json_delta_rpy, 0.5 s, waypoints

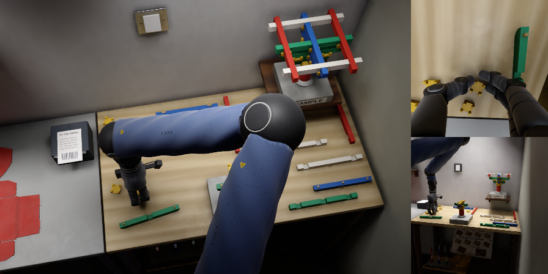R 593 79 25, -3 -2 -100, -88 -48 4, 14, tips 0 -22 176, 15 7 176, -15 23 178. Base. Camera 169 -286 1343, 44 15 -88, 30 -95 -1

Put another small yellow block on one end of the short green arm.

{"arm": {"position": {"x": 42.6, "y": -142.6, "z": 126.5}, "rotation": {"roll": -0.2, "pitch": 0.1, "yaw": 6.7}, "grip": 0.00, "thumb": {"thumb_x": 0.0, "thumb_y": 3.5, "thumb_z": -1.1}, "index": {"index_x": 0.0, "index_y": 0.1, "index_z": 0.7}, "middle": {"middle_x": 0.0, "middle_y": -5.1, "middle_z": -1.2}}}
